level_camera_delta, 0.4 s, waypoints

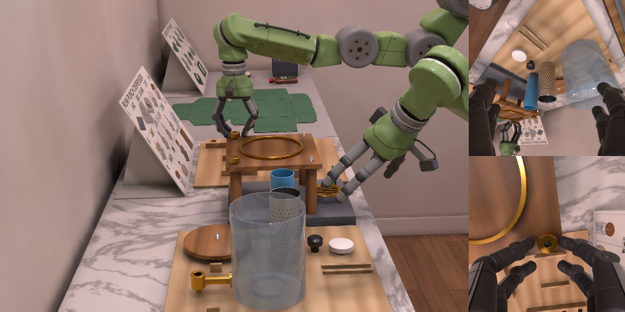R -16 524 1599, 0 100 0, -99 0 14, 30, tips 18 -23 146, 18 23 147, -18 22 147, -18 -23 146. L 208 455 1091, -40 82 41, -71 0 -70, 126, tips 18 74 146, 18 -74 147, -18 -74 147, -18 74 146. Base. Camera 697, -1 35 94, 100 4 0

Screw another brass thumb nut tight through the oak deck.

R500500500500500500494t500505500i500499500m500492500r500507500 L500500500t500499501i500500500m500500500r500500500 B500500500
